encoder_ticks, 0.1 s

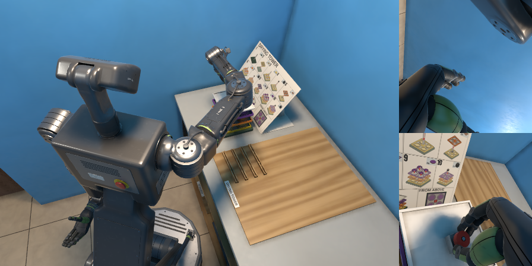R joints 92 21 -100 58 72 -111 136, 584 -264 997, 0 0 -100, -23 -97 0, 20, tips 16 29 125, 24 63 125, 6 64 125, -10 43 56, -22 42 51. L joints 8 18 -120 27 117 -98 -7, -144 285 700, -64 16 75, 77 15 62, 96, tips 15 12 123, 21 -106 124, 4 -106 125, -13 -107 122, -28 -104 102. Torso joints 457. Base. Camera -364 -386 1854, 61 19 -77, 29 -96 -1
3098,2287,912,2703,2864,782,3596,20,16,29,125,24,63,125,6,64,125,-10,43,56,-22,42,51,2143,2248,685,2355,3382,930,1974,96,15,12,123,21,-106,124,4,-106,125,-13,-107,122,-28,-104,102,457,0,0,2048

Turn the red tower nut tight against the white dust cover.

3115,2298,876,2736,2881,810,3582,22,16,26,125,24,65,125,6,66,125,-10,44,55,-21,42,51,2139,2241,685,2340,3382,927,1967,96,15,12,123,21,-106,124,4,-106,125,-13,-107,122,-28,-104,102,459,0,0,2048
